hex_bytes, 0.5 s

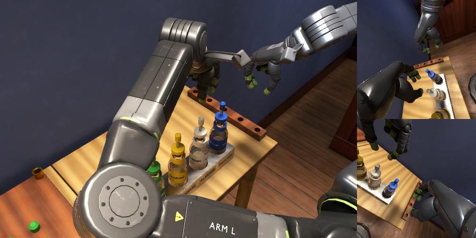R 215 513 666, 1 100 0, -73 1 68, 27, tips 15 25 124, 23 68 125, 6 68 125, -10 41 66, -21 39 59. L 66 474 589, 1 100 2, -39 2 -92, 25, tips 15 -27 124, 24 -67 125, 6 -67 125, -10 -40 59, -22 -40 54. Base. Camera 775, 0 69 73, 100 0 0

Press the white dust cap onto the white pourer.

7F97FE800800800800B7980080080080080080080080080080080080080080080082479D73C7D5809802BA380080080080080080080080080080180281881180483C800800800
